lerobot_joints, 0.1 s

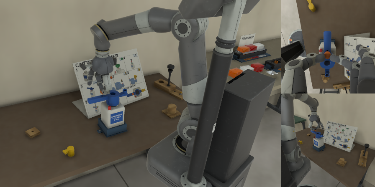R joints -25 6 -15 107 -20 79 6, 511 86 238, 0 0 -100, 95 -32 0, 13, tips 0 -21 159, 30 95 176, 0 15 161, -30 95 177. Torso joints 629. Base. Camera -362 815 911, 56 -64 -52, -73 -69 6
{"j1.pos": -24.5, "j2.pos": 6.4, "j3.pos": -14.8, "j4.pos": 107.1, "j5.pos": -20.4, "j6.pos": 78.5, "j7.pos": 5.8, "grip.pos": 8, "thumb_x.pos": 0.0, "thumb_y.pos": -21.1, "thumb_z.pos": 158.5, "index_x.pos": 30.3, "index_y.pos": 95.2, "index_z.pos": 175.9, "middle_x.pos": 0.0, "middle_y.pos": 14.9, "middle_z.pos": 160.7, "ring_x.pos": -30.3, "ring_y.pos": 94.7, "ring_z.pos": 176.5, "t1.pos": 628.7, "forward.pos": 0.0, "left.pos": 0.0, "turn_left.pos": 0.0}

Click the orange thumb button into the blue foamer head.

{"j1.pos": -24.6, "j2.pos": 6.6, "j3.pos": -14.7, "j4.pos": 107.2, "j5.pos": -20.3, "j6.pos": 78.3, "j7.pos": 6.0, "grip.pos": 0, "thumb_x.pos": 0.0, "thumb_y.pos": -12.2, "thumb_z.pos": 154.3, "index_x.pos": 30.3, "index_y.pos": 94.9, "index_z.pos": 176.0, "middle_x.pos": 0.0, "middle_y.pos": 1.1, "middle_z.pos": 153.4, "ring_x.pos": -30.3, "ring_y.pos": 94.7, "ring_z.pos": 176.6, "t1.pos": 628.7, "forward.pos": 0.1, "left.pos": 0.0, "turn_left.pos": 0.0}
